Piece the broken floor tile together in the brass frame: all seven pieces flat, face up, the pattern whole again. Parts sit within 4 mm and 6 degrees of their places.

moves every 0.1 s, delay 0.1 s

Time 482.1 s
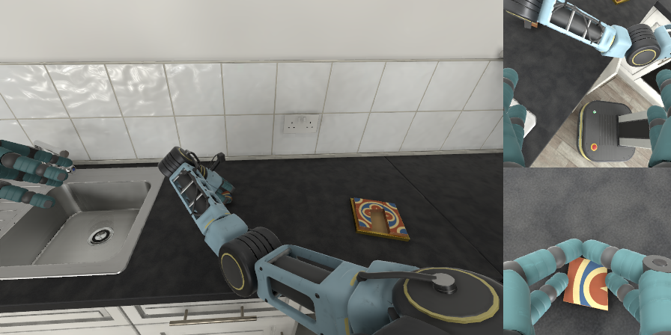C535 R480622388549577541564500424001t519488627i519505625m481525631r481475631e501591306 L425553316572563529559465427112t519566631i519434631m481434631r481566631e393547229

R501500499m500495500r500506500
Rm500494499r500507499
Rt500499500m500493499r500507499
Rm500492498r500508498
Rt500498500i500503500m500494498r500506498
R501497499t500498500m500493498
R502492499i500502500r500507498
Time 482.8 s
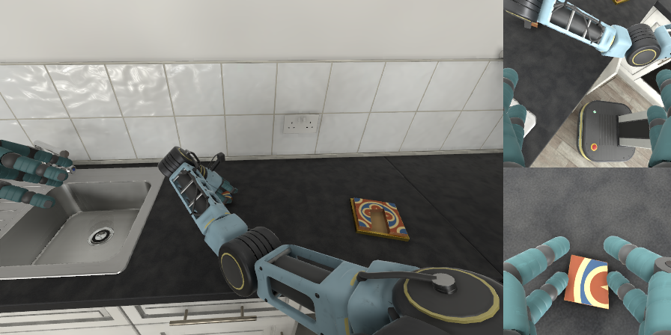C535 R481623389549577541564500423029t519478631i519522631m481526632r481475632e502591307 L427553317572563528559465427112t519566631i519434631m481434631r481566631e394548231

R505481498500498500500m500493498
R510472497500495500500
R519468495500489500500m500492498
R527471493500484500500r500508498
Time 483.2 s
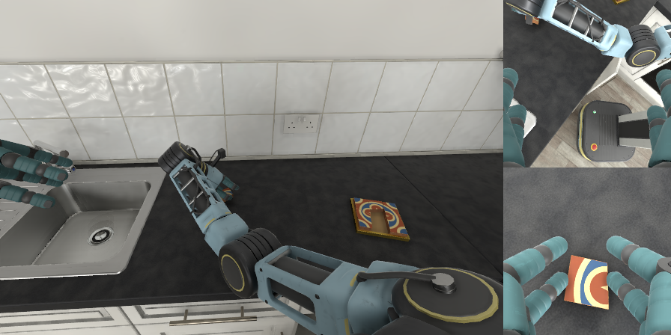C535 R481618388548577542566500425032t519476631i519524631m481526632r481474632e501592306 L425553316572563528559465427112t519566631i519434631m481434631r481566631e393547229

R534480490500480500500m500492498
R538489489500478499500m500491498
R539495489501477499500m500491497
R540498489501477499500r500509498
